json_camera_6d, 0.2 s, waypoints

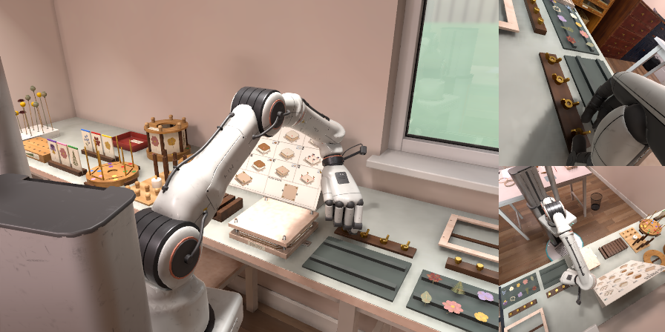R 292 190 1186, 2 92 39, 16 38 -91, 12, tips 24 43 154, 25 91 157, 9 62 105, -14 57 94, -30 55 85. Base. Camera 664, -2 -92 -39
{"arm": {"position": [0.292, 0.190, 1.186], "rotation": [0.986, -0.086, 0.142, 0.164, 0.380, -0.910], "gripper": 0.012, "thumb": [0.024, 0.043, 0.154], "index": [0.025, 0.091, 0.157], "middle": [0.009, 0.062, 0.105], "ring": [-0.014, 0.057, 0.094], "little": [-0.030, 0.055, 0.085]}, "base": [0.000, 0.000, 0.000]}

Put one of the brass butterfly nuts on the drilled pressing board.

{"arm": {"position": [0.292, 0.199, 1.190], "rotation": [0.986, -0.088, 0.142, 0.166, 0.384, -0.909], "gripper": 0.012, "thumb": [0.025, 0.043, 0.154], "index": [0.024, 0.091, 0.157], "middle": [0.009, 0.062, 0.106], "ring": [-0.014, 0.057, 0.094], "little": [-0.030, 0.056, 0.085]}, "base": [0.000, 0.000, 0.000]}
